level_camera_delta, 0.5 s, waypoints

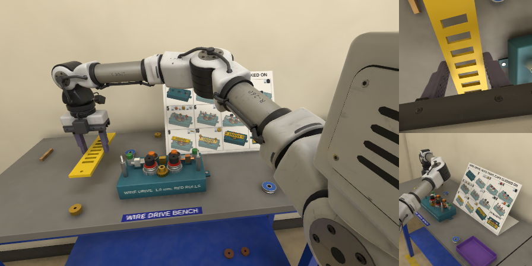R -328 325 509, 0 100 1, 100 0 10, 54. Base. Camera 412, -1 47 88, 100 1 0

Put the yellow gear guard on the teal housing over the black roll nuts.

R571439475501441499490 B500500500
